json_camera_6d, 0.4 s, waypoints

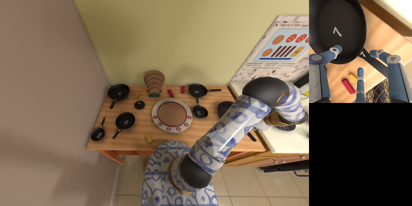R 604 150 683, -1 38 93, 6 93 -37, 71, tips 0 -58 147, 29 17 147, -33 19 147. Base. Head 0 52. Camera 703, 0 -62 -78
{"arm": {"position": [0.604, 0.150, 0.683], "rotation": [0.998, -0.051, 0.034, 0.060, 0.925, -0.374], "gripper": 0.071, "thumb": [0.000, -0.058, 0.147], "index": [0.029, 0.017, 0.147], "middle": [-0.033, 0.019, 0.147]}, "base": [0.000, 0.000, 0.000], "head": [-0.001, 0.901]}

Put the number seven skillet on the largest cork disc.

{"arm": {"position": [0.606, 0.180, 0.722], "rotation": [0.998, -0.058, 0.040, 0.069, 0.925, -0.374], "gripper": 0.070, "thumb": [0.000, -0.058, 0.147], "index": [0.029, 0.017, 0.147], "middle": [-0.033, 0.019, 0.147]}, "base": [0.000, 0.000, 0.000], "head": [-0.001, 0.901]}
